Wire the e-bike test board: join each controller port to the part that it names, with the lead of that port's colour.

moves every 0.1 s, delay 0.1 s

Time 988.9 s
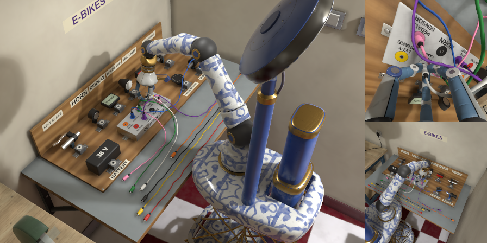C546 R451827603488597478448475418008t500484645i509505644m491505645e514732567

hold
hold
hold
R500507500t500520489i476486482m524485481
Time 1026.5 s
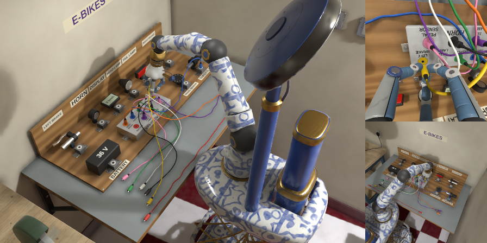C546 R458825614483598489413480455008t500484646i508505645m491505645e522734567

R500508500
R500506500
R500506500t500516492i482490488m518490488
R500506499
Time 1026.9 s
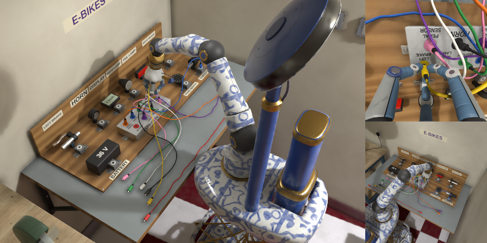C546 R457828614485598490413482455008t500484645i508505645m491505645e521735567

hold
hold
R500502500
hold
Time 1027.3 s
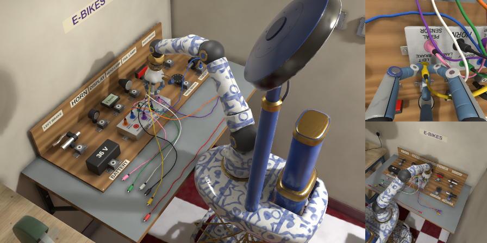C546 R458829614485598490413482455008t500485645i508506645m491506645e521735567

R500503500t500518490i480487484m521487484
R500507500t500522487i475485479m525485479
R499511499i475484479m526484479
R499514499
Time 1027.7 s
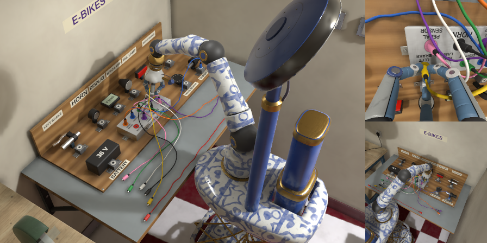C546 R458829614484598491413482455007t500485645i507506644m492506644e521735568

R499516499t500522487
R499516499
R498516499
hold
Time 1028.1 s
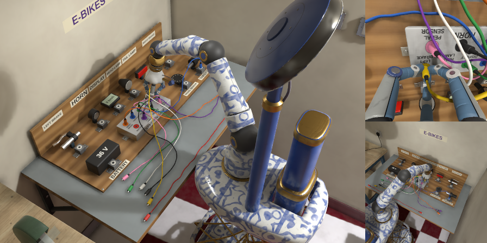C546 R458830614485598491413482455007t500487643i507508644m493508644e521735568

hold
R499507499t500518491i478484482m522484482
R500501500t500509497i489490492m511490492
R500500500t500499501i504498500m497498500
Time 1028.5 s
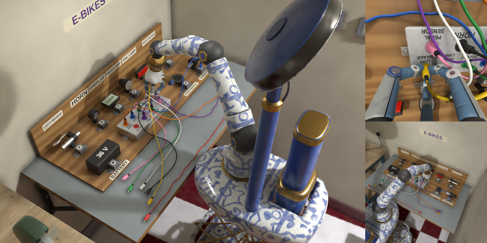C546 R458830614485598491413483455007t500486644i507508644m492507644e521735568

R501500500t500496502i509501502m492502502
Rt500495502i509501502m492502502
Rt500495503i508502502m493501502
Rt500495503m498501501
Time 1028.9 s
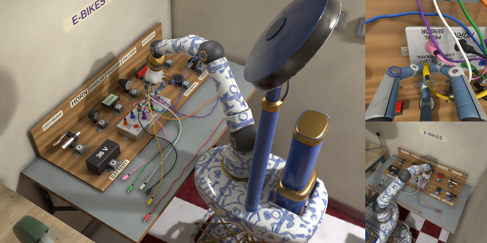C546 R458829614485598490413482455018t500485645i516509646m484509647e521735568

Rt500494503i504501501
Ri502501501
Rt500493503
hold
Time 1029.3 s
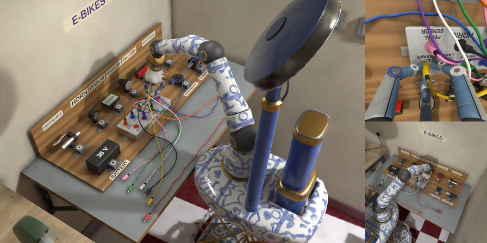C546 R458829614485598490413482455021t500485646i519510647m484510647e521735568

R501500500498500503500t500492503i499500500
R501499501497500506500i498500500
R502497501496500509500
R502496501495500510500t500493502i498499499
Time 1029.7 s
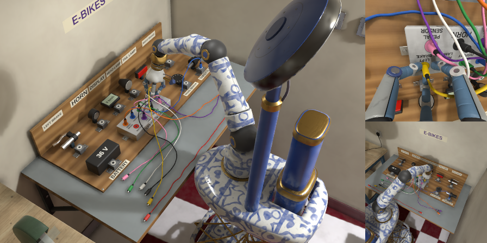C546 R458828614477596487414474455023t500480647i517510647m484510647e525735569

R502496502495500510500
R501497501496500508500t500498501
R501498500t500501500
Rt500505498
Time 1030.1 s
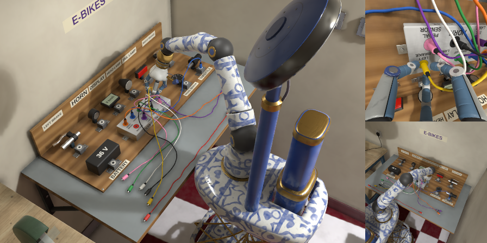C546 R458827614467593482418462457024t500477649i516509646m484510647e530735571

Rt500505498
hold
Rt500504499i498499500m503498499
Rt500506500i496498500m505497500
Ri496498500
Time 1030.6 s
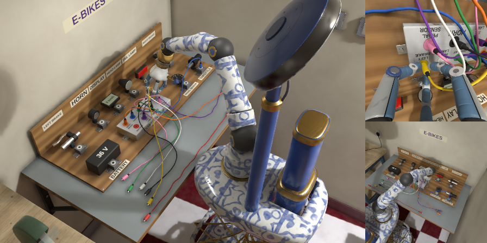C546 R458827614467593482418462457018t500483646i515509646m485509647e530735571

Rt500501500i496498500m504497500
Rt500501499m502499499
Rt500508497i492495496m509495495
Rt500515493i485491490m517490489
Rt500518490i480488485m522487485
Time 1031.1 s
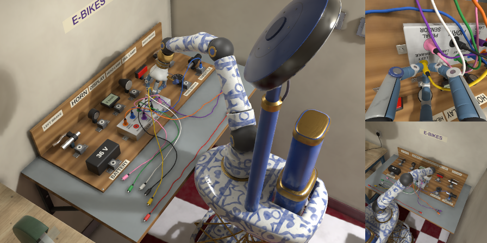C546 R458827614467593482418462457011t500486647i511507646m489507647e530735571

hold
Ri481489487
Rm520488486
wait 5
R500501500t500522486i475486480m527484478
R500504500t500524485i473485478m529483476
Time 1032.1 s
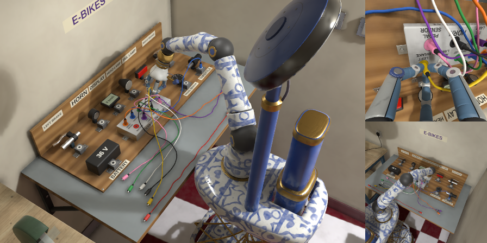C546 R458827614467593482418462457008t500487646i510506646m490506646e530735572

R500507500
R499509500i473484478
R499512499
R499512499
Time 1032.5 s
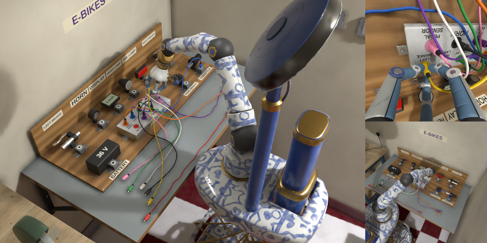C546 R458828614467593482418462457008t500489645i510508645m490508646e530735572

R499512499
hold
hold
R499505500t500520488m528481477
R500500500t500514492i480486485m521485484
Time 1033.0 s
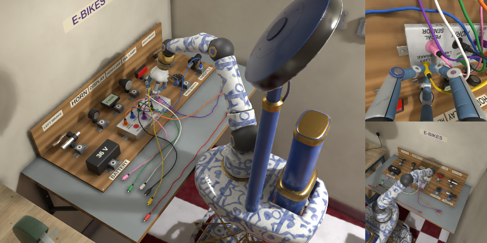C546 R458829614466593482418462457008t500490644i510509645m490508646e530736572

R500500500t500502499i494494496m506494495
R501498500t500494502i505500501m495501500
R505487502t500493502i506501501m494502501
R510473503t500493502i506502501m494501501
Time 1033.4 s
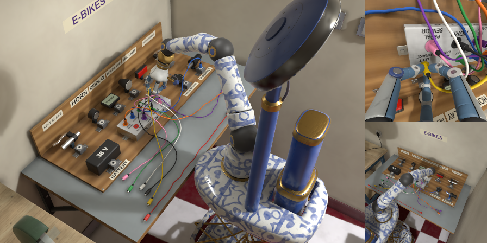C546 R459828614467593482418462457014t500486646i513508646m487508646e531735571

R519460502501499499500t500497501i504502501m497501501
R527455499503497498500i501501500m499500500
R537460494506495496500m501500500
R546469490508493493500
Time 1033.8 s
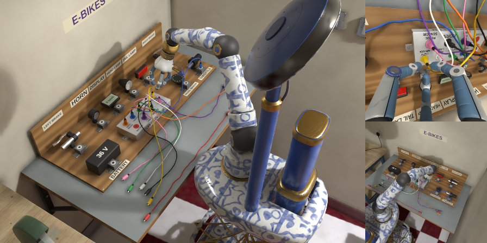C546 R468811615469594485418465454022t500481647i517510647m483509647e538725562

R551480486509492491500
R553488483510491491500
R555495482511489490500
R555499482510489488500
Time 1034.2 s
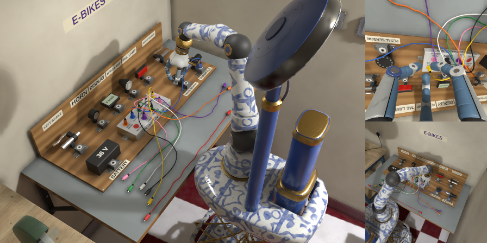C546 R490803609481598496422482440021t500481647i516510646m484509647e545714544

R555503482510489487500
R555507482510489487500
R555511482509489488500
R554515483508490488500
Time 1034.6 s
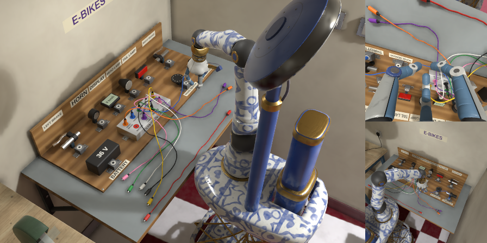C546 R514805602498599510432505427021t500481647i516510646m484509647e548708526

R552521484507490488500
R549526485506491489500
R544533486504493491500
R538538487503496493500
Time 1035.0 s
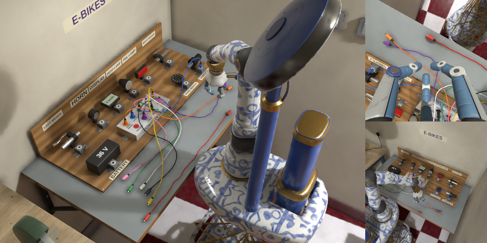C546 R536814595510597520444523420021t500481647i516510646m484509647e549708518

R525536491
R512529496
R504517498500499499500
R501506499
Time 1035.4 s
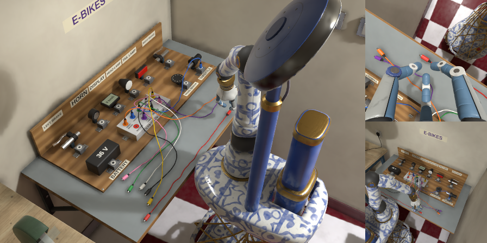C546 R546828592514596522447526419021t500481647i516510646m484509647e550708524

hold
hold
R500507504
R500514507
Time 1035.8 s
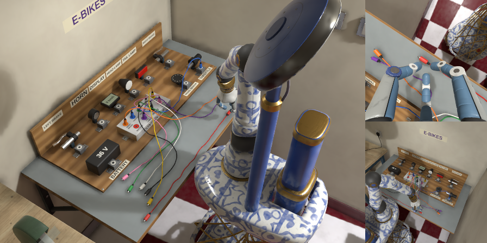C546 R546829592515596522448527419021t500481647i516510646m484509647e550708526

R500519508
R499520507
R499518504
R500514502
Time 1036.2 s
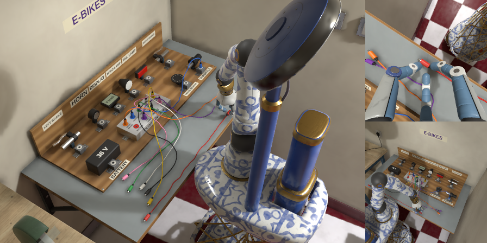C546 R546837595515596522448527419021t500481647i516510646m484509647e549711536

R500510500
R501508500
R501505502
R502502503
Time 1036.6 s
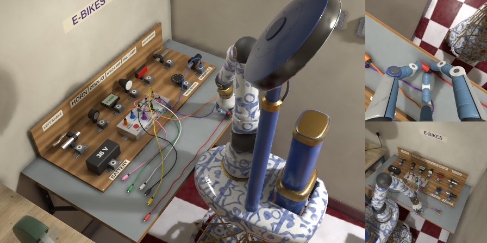C546 R546841596515596523448527419021t500482646i516510646m484509647e549712540

R503502504
R503503505
hold
hold
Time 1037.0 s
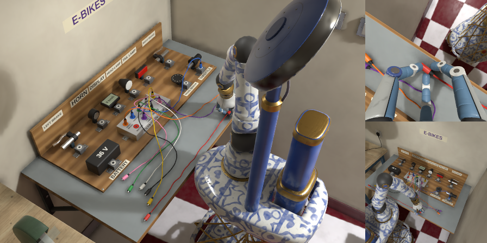C546 R547841597515596523448527419020t500484646i516510646m484509647e549712541

R501502500t500497502
hold
Rt500497502
hold
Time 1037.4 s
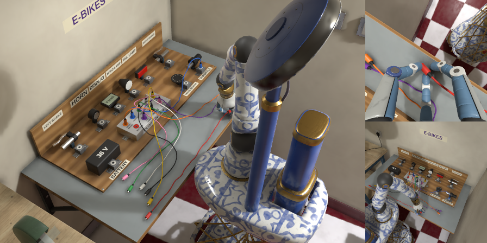C546 R547841597515596523448527419021t500481647i516510646m484509647e549712541

hold
hold
Rt500501500i496498500m505497500
Rt500502499
Ri496498500m505497500
